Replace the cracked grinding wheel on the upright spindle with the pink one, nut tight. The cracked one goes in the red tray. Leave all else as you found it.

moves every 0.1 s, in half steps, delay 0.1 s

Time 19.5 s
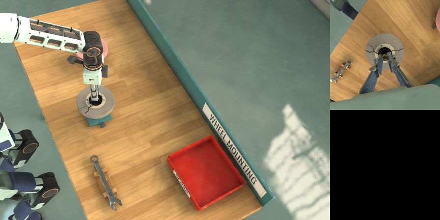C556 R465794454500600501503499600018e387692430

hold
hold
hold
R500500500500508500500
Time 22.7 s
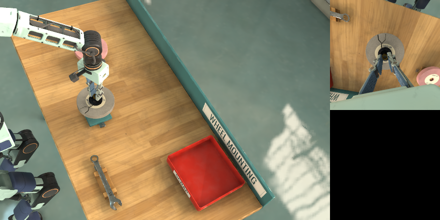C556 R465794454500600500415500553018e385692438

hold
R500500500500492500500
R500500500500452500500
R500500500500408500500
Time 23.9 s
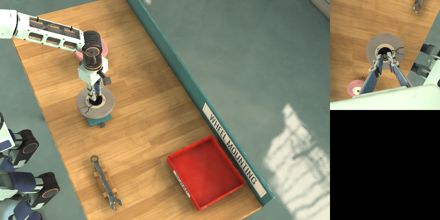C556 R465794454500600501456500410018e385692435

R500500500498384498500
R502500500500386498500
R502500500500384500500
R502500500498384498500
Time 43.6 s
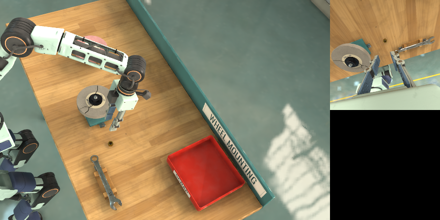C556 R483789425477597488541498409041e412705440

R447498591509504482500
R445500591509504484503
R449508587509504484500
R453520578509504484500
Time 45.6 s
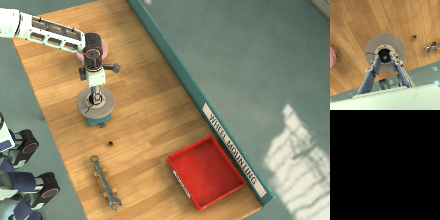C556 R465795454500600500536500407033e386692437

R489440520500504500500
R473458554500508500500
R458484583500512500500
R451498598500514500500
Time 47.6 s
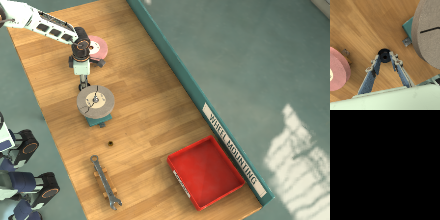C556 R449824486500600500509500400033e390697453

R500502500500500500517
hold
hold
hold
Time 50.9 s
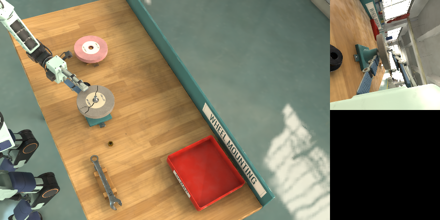C556 R452807465577500437500400500043e368725498

R513502492
R507502495
hold
hold
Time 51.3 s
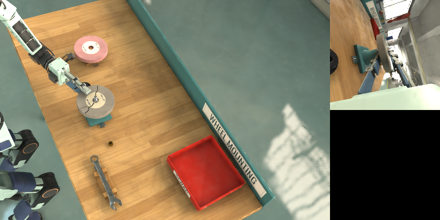C556 R454807463577501437501400500034e369725498

R500500500500500500466
hold
hold
hold
hold
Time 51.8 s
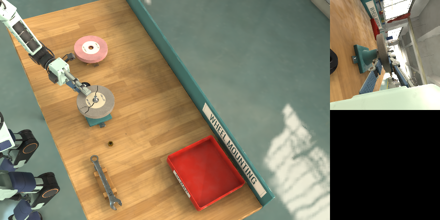C556 R454807463577501437501400500020e369725498

hold
hold
hold
R500492500495500493500
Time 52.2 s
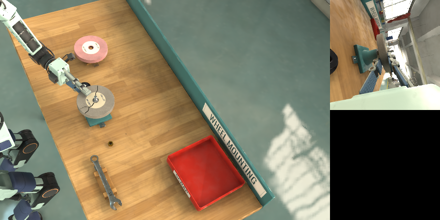C556 R454807463577501437501400500020e369725498

R500484500492500489500
R500468500492500489500
R500458500
R500444498497500496500
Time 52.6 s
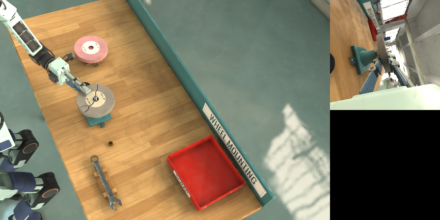C556 R454804463577496437497400503020e368726498

R500434498
R506420497
R517416491
R542432476500500498500
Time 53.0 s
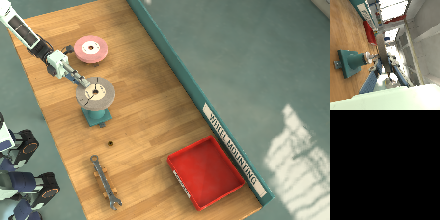C556 R455788463577496437497400503020e366711485

R566454462502500502500
R583474452503500504500
R588484449503500504500e537500489
R591490451503500504500e538504497
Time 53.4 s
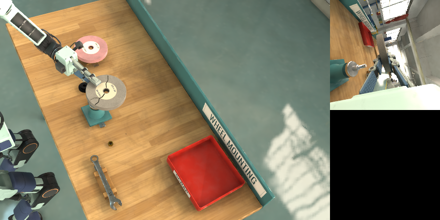C556 R470780454578501437501400499020e373706477

R591490451503500504500e546506496
R593490451503500504500e548506493
R593490451503500504500
R591492451505500503500
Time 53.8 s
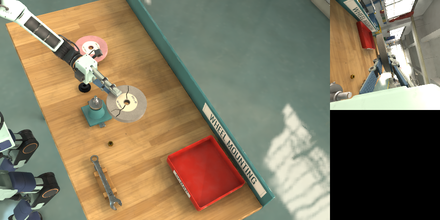C556 R491779443577508437506400495020e383706474

R591494451505498503500
R593498451503498504500
R591504451503500506500
R593510453505500505500
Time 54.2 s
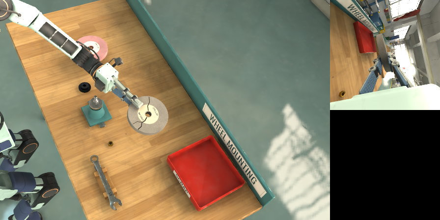C556 R508778433577514438511401491020e391707472

R591512453507498507500
R589518453505498507500
R589520453505500507500
R591524455507498507500
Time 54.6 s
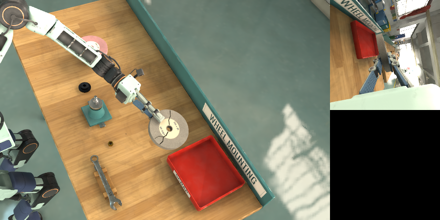C556 R528782422575523439518403486020e405712469

R591524455507498507500
R587524456505498507500
R589522455507498507500
R591522455507498505500
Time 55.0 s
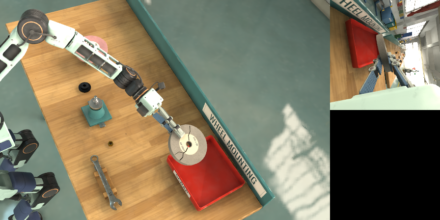C556 R549789410572535441528406479020e424722459

R591522455507498505500
R592524457507498507500
R588524458507498505500
R571532465505498503500
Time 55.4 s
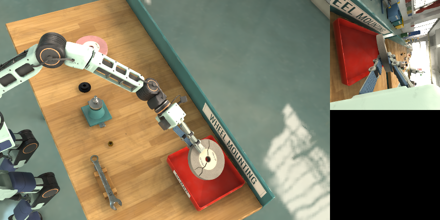C556 R568795399569545443535411472020e439734441

R551540479502496500500
R527544493
R511542502499498496500
R503524508
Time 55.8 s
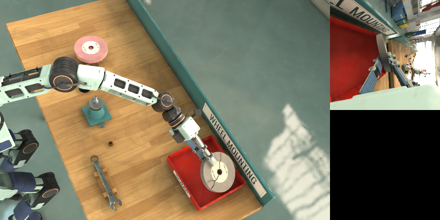C556 R577804394568548445538412471020e445744436

R503506506
hold
hold
hold
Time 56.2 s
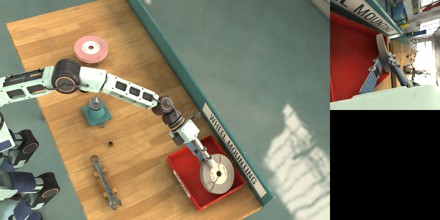C556 R577808395569548445538412470020e446746437

R498494502497500496500
R497502505
R494514509497500496500
R491522508
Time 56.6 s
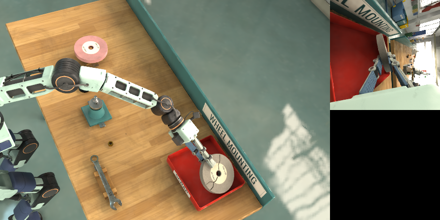C556 R577809395569547445537412471020e446746438

R495518505
R498506502502500502513
R494498503505500505500
R491498506508500509524
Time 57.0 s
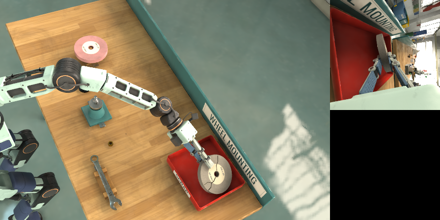C556 R576812396568549446538413469025e446747439

R491500508508500511500
R493500505508500511512
R492502503508500511500
R493504505508500511500
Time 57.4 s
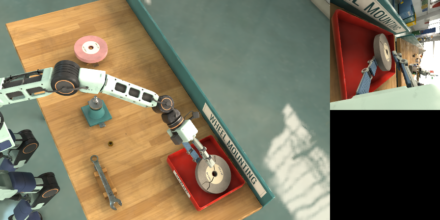C556 R574813398563558449545418464056e446746433

R491508506510500510500
R489512508510500508500
R489512506508500509500
R489510508
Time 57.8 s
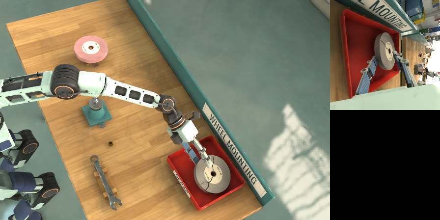C556 R573815399559565452550424459055e446746431

R491508508502500502500
R489508508
R491510508
R490502510
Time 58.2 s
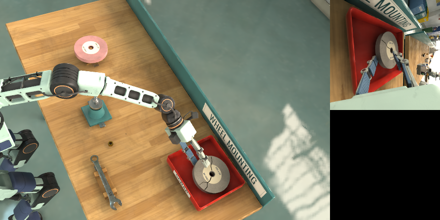C556 R570818401558566453552425458056e446744431

R486492511
R485486509
hold
hold
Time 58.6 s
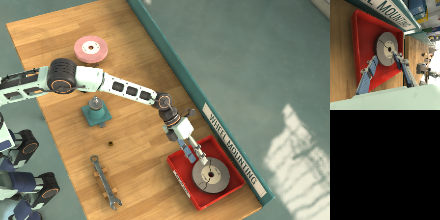C556 R568816402559566453551425458055e444741432

hold
hold
R494470503
R489436508
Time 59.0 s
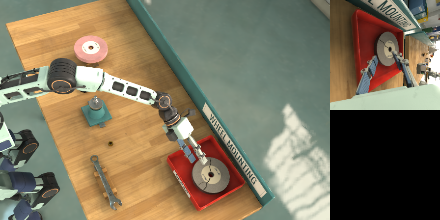C556 R568816403558567453552425458055e444741432

R484408513
R479404518
R465408531500498498500
R449424546497496496500
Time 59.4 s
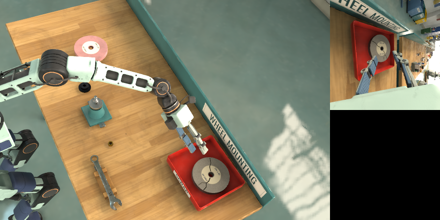C556 R564797406559566454552425459055e439731433

R433452559497494492500e432422527
R425476567496492491500
R419488570496490491500
R420490572496492491500
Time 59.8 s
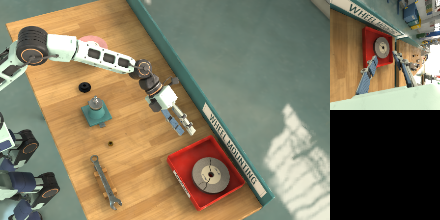C556 R549787419566561456549421464055e424714439

R420492572496492491500
R420494574494492491500
R420492572494492491500
R420492572496492491500
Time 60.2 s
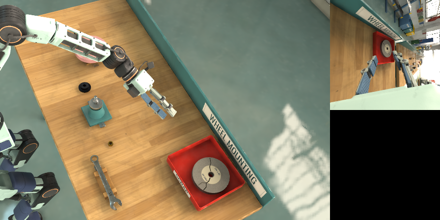C556 R529785437574553459544415471055e404702449

R420492572496492491500
R420492572496492491500
R422494571496492491500
R420494572496492491500
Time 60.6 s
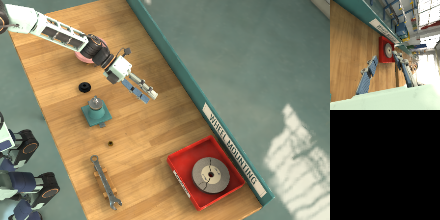C556 R512783453581545464539411476055e391697450

R420494572494494491500
R422496573494494489500
R420500574496492489500
R420502574496492491497
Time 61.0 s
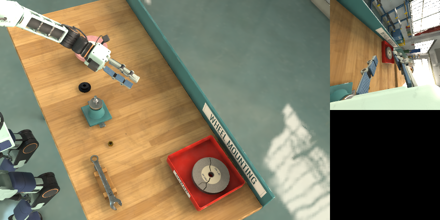C556 R494782468587537468533407481055e384695451

R420504572494492491500
R420508574494492491500
R420512574496492489500
R420514574496492489497
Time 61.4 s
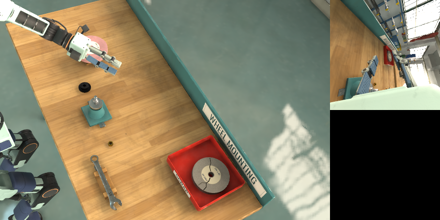C556 R476783484592529473526404486052e379696457

R422514571494492491500
R420514572494492491500
R420514574496492489500
R420516574496492489497
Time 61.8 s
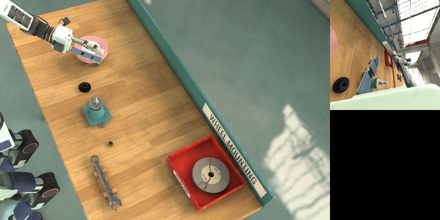C556 R459786500595520478519402491049e376700467

R420516572496490491500
R420514572496490491500
R421514569496492489500
R422514571496492489497
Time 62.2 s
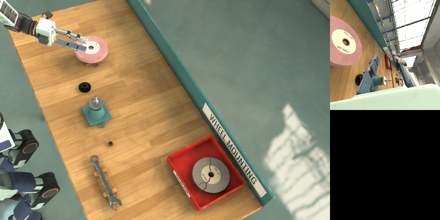C556 R443789514598513483513401495046e372705476

R422514571496490489500
R423518569494490491500
R434536561496492491500
R452554547497494492500
